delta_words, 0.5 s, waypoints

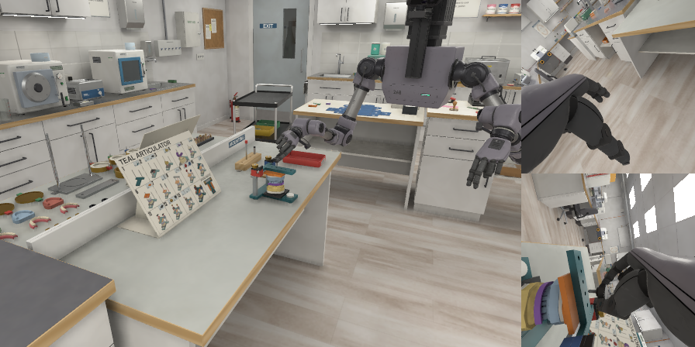R 69 476 1364, -70 63 -33, 9 -39 -92, 12, tips 16 27 124, 22 64 125, 5 45 62, -12 43 56, -28 40 51. L 710 436 1045, 0 100 0, 75 0 66, 96, tips 15 10 124, 26 -103 125, 5 -104 125, -11 -40 66, -27 -37 59. Base. Camera 650, 0 37 93, 100 0 0

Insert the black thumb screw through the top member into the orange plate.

R left 1 down 3 away 1 tipaway 0 close 12t503515496i499487496m500500500r500500500l500500500 L right 0t500500500i500500500m500500500r500500500l500500500 B500500500
